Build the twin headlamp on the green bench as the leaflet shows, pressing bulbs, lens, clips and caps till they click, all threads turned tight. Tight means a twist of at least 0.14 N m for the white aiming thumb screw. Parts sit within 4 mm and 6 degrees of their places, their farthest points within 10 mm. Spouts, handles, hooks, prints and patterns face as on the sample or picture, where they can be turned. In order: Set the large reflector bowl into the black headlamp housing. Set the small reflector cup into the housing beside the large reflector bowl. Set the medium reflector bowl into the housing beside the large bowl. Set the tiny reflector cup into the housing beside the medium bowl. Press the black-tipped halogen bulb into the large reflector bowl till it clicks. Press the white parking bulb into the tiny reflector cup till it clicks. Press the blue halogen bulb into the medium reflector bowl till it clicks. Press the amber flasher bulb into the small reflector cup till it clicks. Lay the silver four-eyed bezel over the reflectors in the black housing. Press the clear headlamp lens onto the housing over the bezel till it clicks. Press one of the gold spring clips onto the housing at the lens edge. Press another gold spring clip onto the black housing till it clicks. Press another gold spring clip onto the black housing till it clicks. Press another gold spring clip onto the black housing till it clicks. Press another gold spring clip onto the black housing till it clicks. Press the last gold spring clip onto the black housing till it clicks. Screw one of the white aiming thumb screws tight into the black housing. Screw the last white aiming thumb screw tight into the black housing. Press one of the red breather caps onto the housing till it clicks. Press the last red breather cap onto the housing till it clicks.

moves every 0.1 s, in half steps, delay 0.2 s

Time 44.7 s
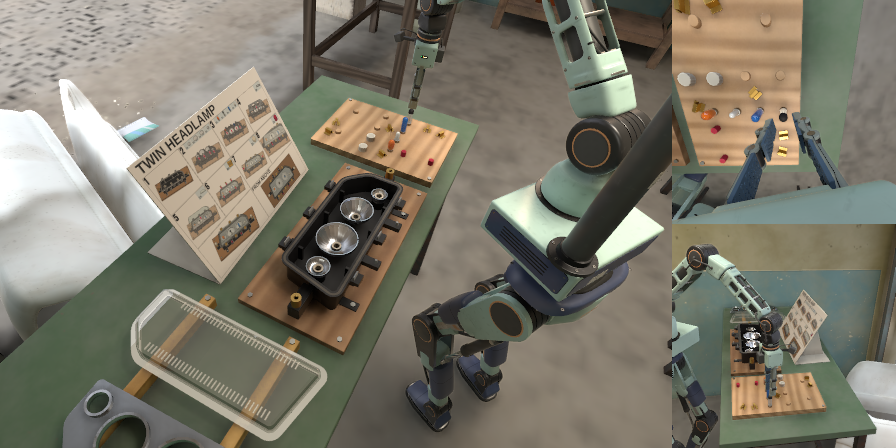C548 R570669535499600501521499598032e602551468

hold
hold
R499516497
R497532497499502497500
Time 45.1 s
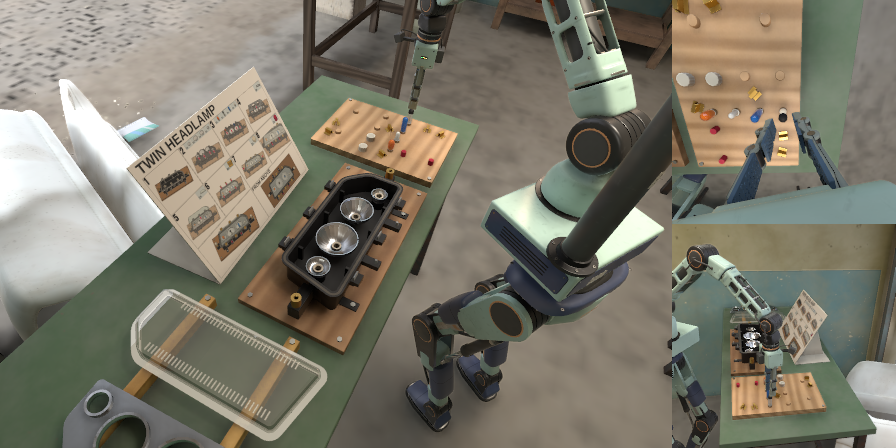C548 R570669535499600501521499598032e602551468

R497544497
R498544499
R502538501
R502530501
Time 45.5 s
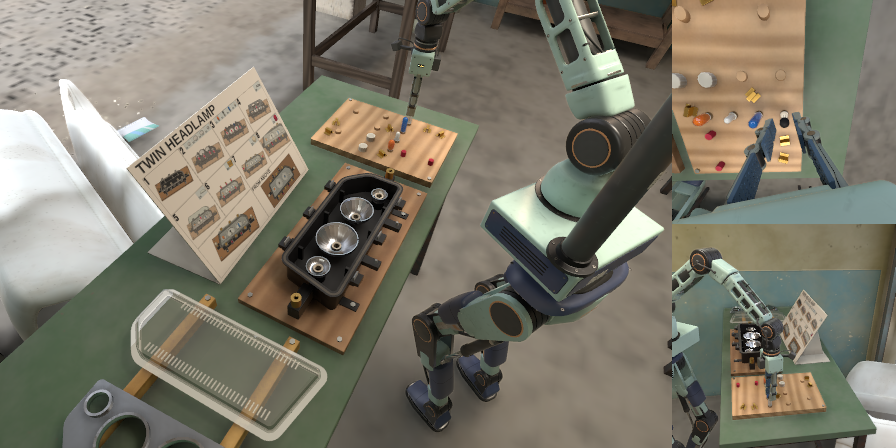C548 R569677535500600501522499597032e600555471

R500518500
R498508499
R500502500
hold
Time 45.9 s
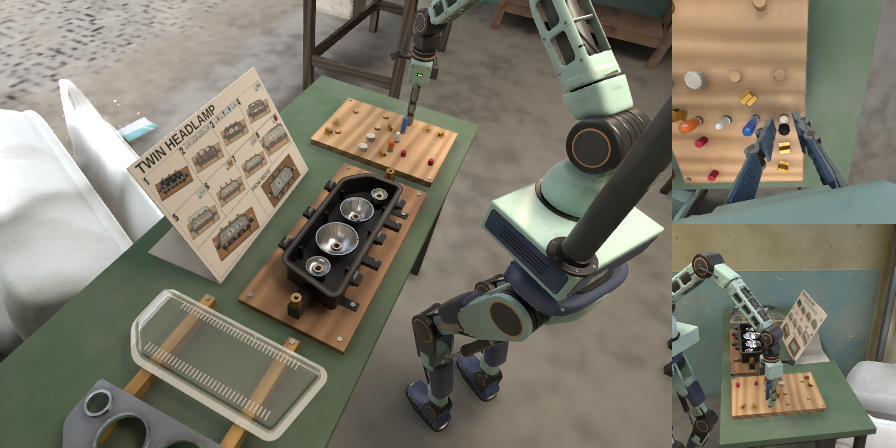C548 R569681535500600501522499597032e599557472

R500500500500500500468
hold
hold
hold
hold
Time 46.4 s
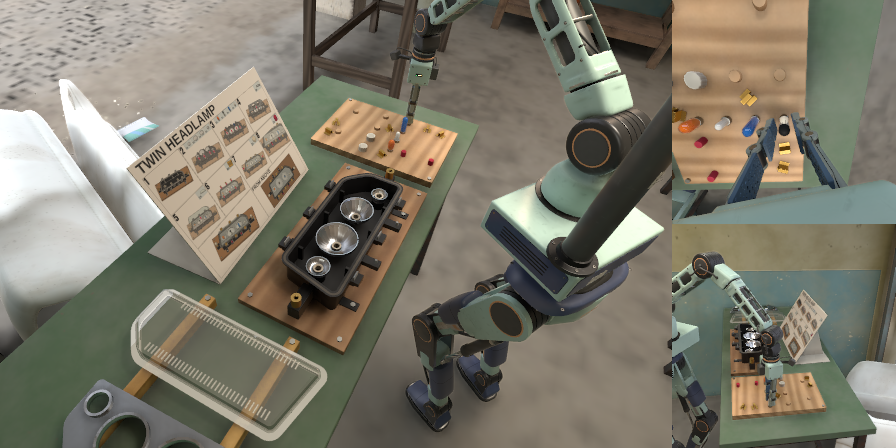C548 R569681535500600501522499597017e599557472

hold
hold
hold
hold
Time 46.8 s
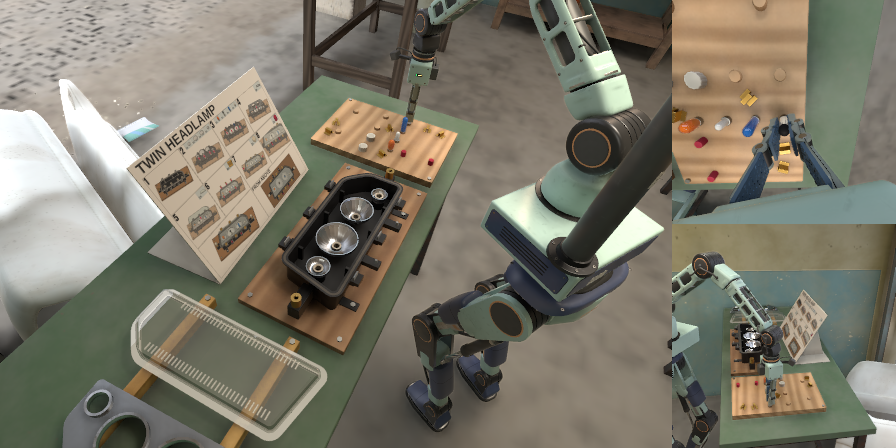C548 R569681535500600501522499597015e599557472

hold
R501474498
R500446496
R495418485
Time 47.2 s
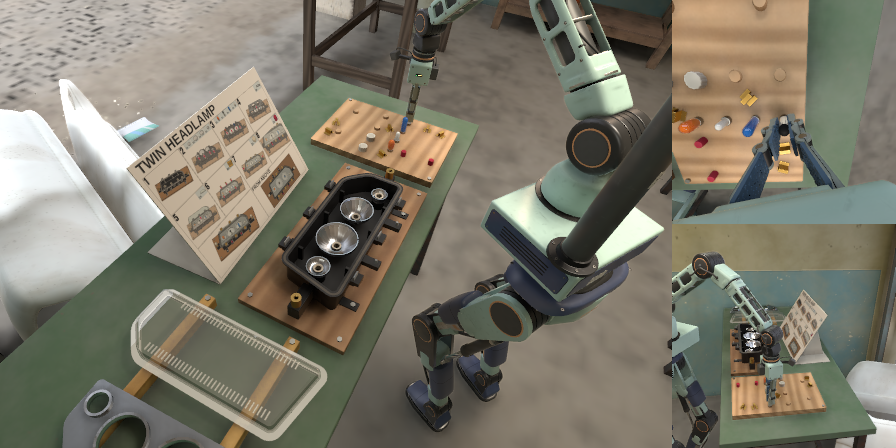C548 R569678535500600501522499597014e600556472

R488408470
R478410449
R472422432
R465438417
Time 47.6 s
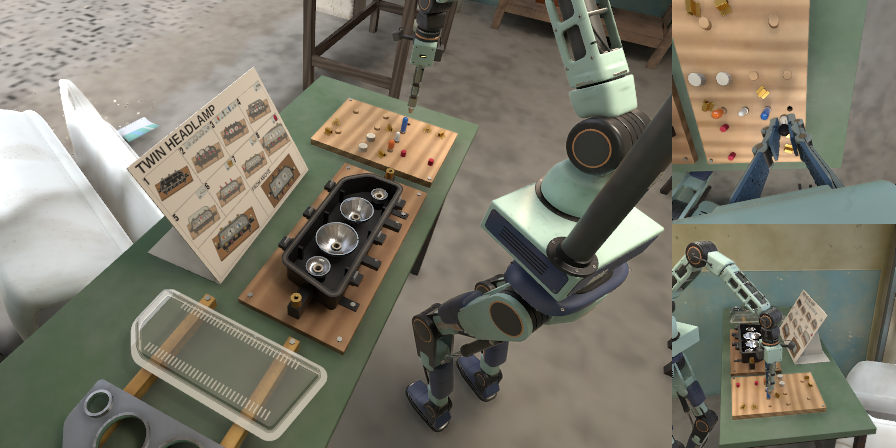C548 R567661529500600501522499597014e602545462

R461454409498498499500
R459466404
R458474399
R456482399
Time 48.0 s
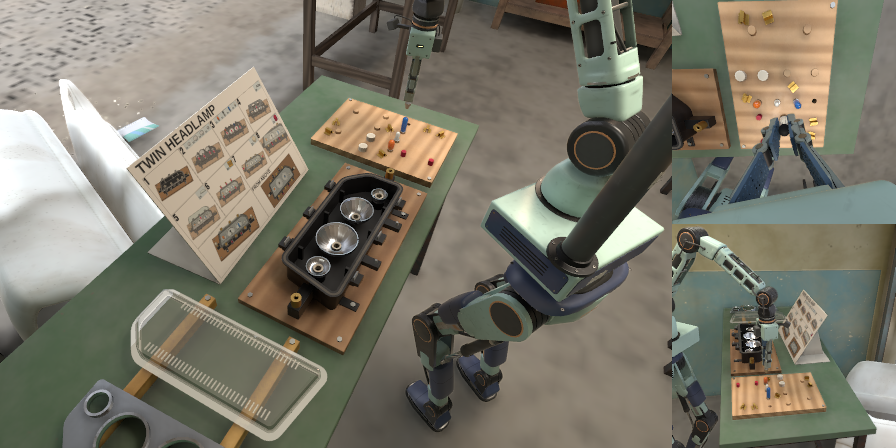C548 R559650509500600501522499598014e604535448

R456488399
R456492399
R456496399
R455502396
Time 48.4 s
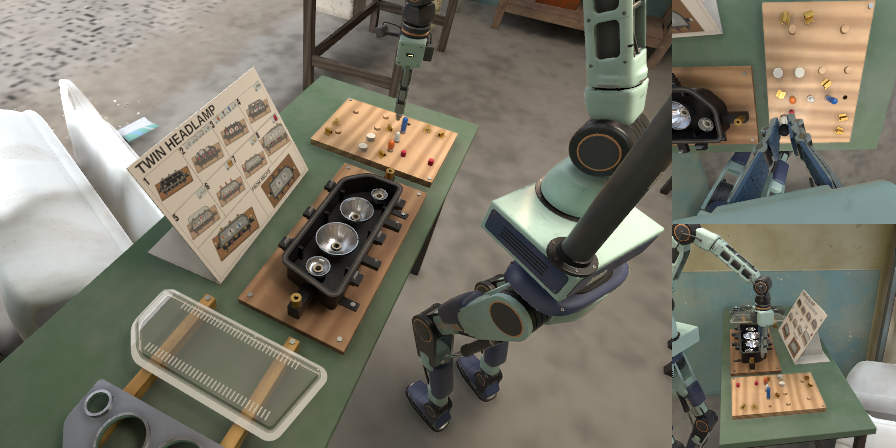C548 R548647484500600501522499598014e604530436

R455504396
R456506399
R458510399e485498465
R456514399
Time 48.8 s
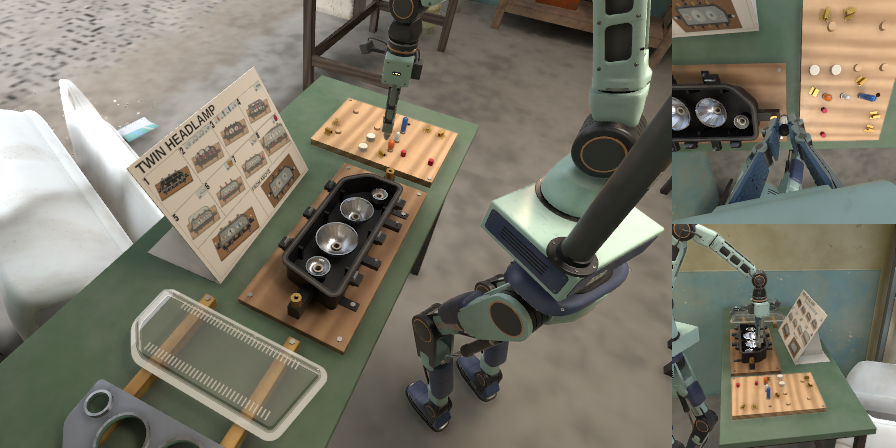C548 R540648465500600501522499598014e603528429

R455516396500498500500
R456518399
R456518399
R458520401
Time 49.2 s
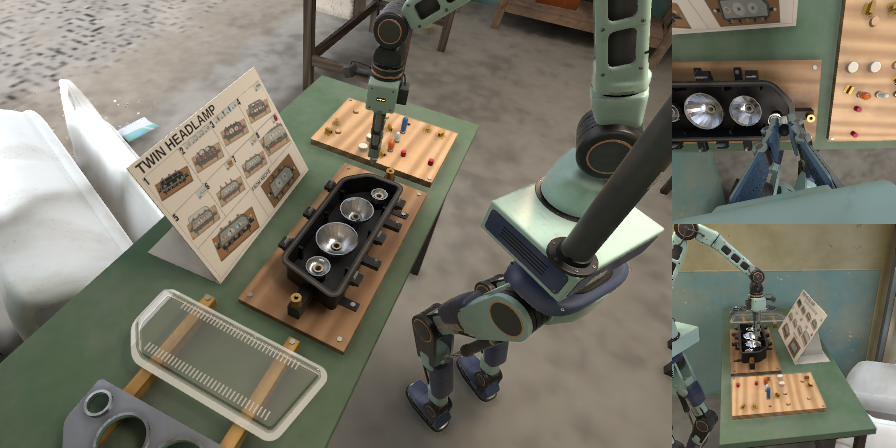C548 R529652440500600501521499598014e598529422

R456524401
R456528401
R458530401
R459534408
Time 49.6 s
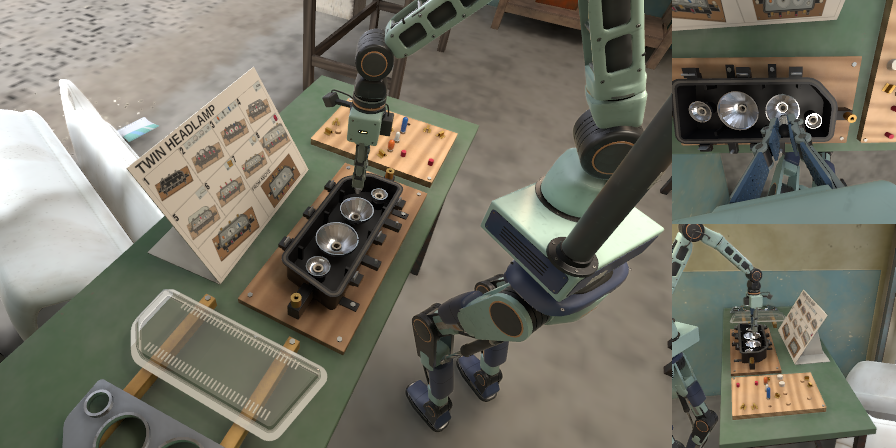C548 R520656420500600501521499598014e590533416

R465538417
R475544440
R486546467
R494542487
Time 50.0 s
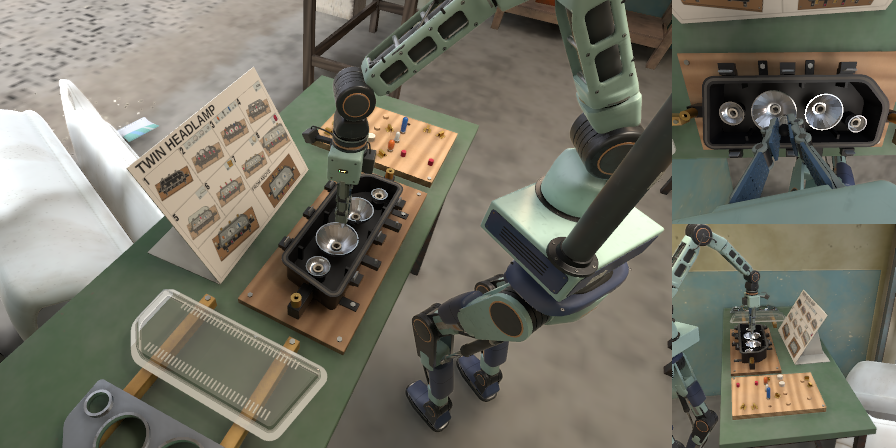C548 R513666402500600501521499598014e580539410

R497534497
R500518500
R499506502
hold
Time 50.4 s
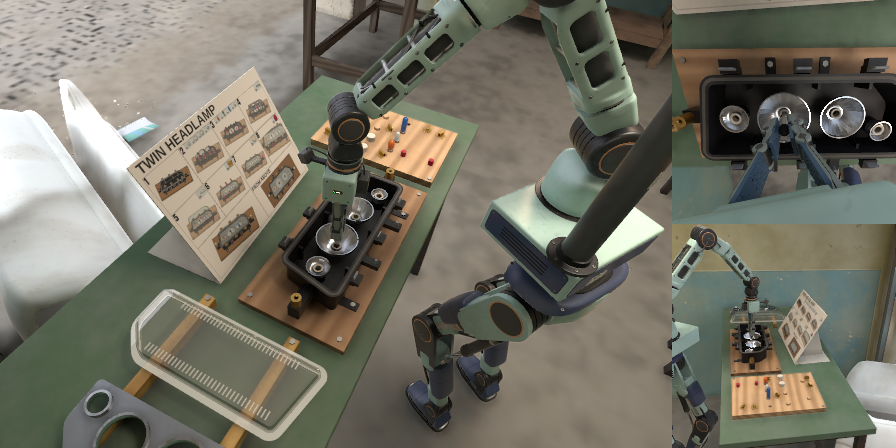C548 R512672401500600500521500598014e576542409

hold
hold
R502502501498500499500
R502506501
R500510500
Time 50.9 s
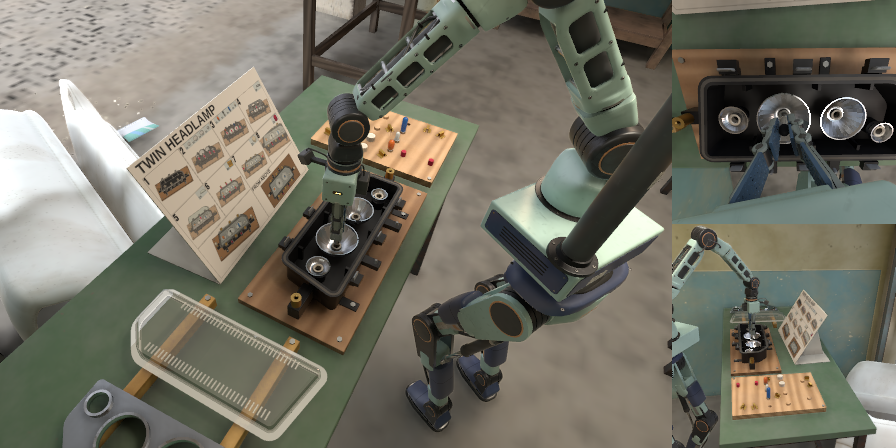C548 R512672401500600500521500598014e576542410

R500512500
R499512502
R499512502
R500512500
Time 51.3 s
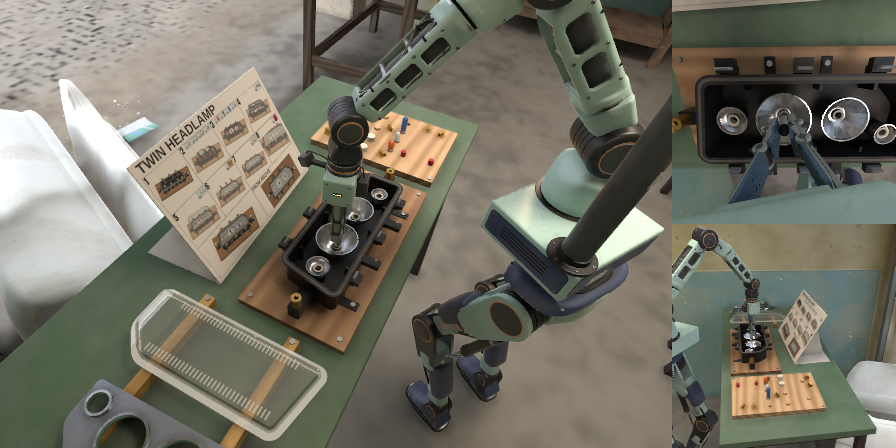C548 R512674401500600500521500598014e575543410

R500514500
R500514500
R500518500
R500524500
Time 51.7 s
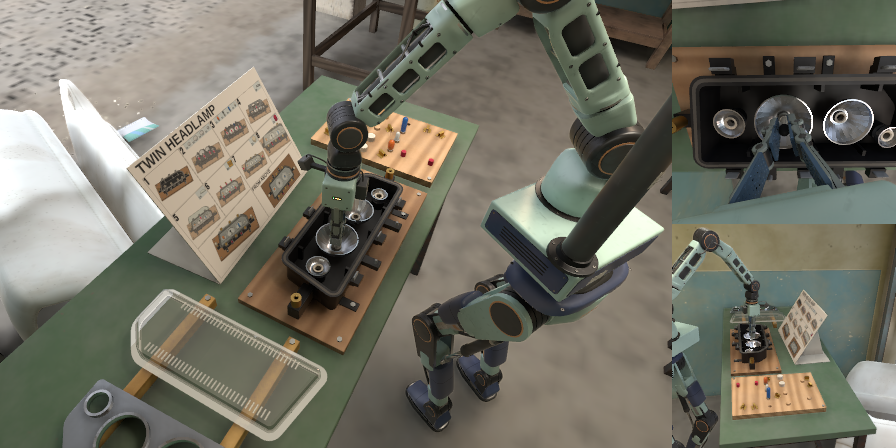C548 R512676401500600499521501598014e574544410

R500528500
R502528501
hold
hold
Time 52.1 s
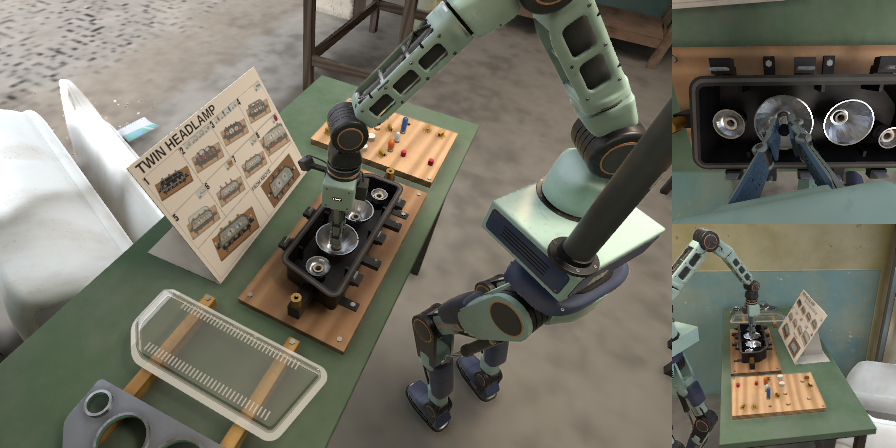C548 R512676401500600500521500598014e573544410

R502516501
R502506501
R502502501
R500500500500500500510
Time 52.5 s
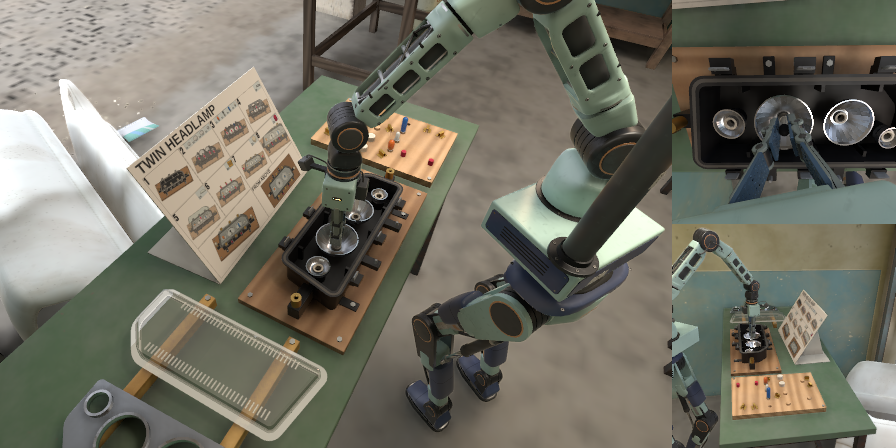C548 R512676401500600500521500598014e574544410

hold
hold
hold
hold
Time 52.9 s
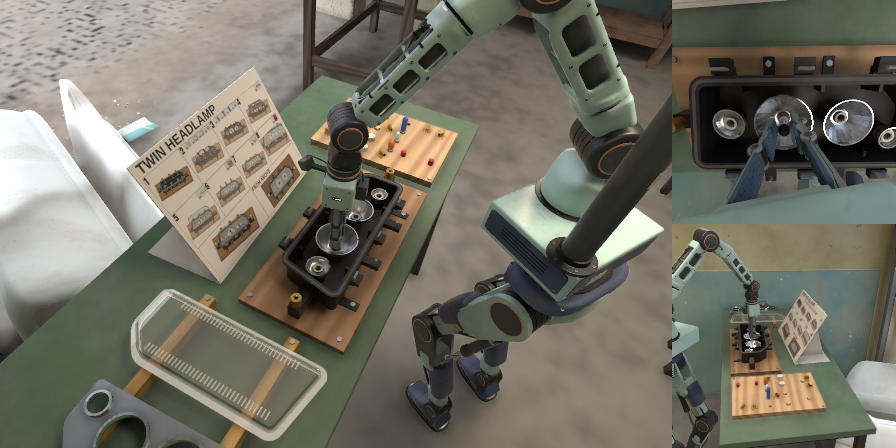C548 R512676401500600500521500598025e574544410

hold
R501474498
R502450501
R504440508
R508450518
R518464543
